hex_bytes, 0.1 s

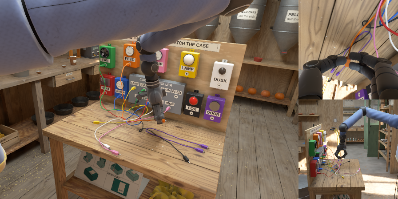R 83 443 848, 25 97 1, -1 0 100, 4, tips 0 -16 160, 15 11 158, -15 12 161. Base. Camera 542, 3 37 93, 100 -8 0

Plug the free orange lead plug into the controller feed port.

79684C7A478D7FC670FFF8008008008008008008007F47F3800800800
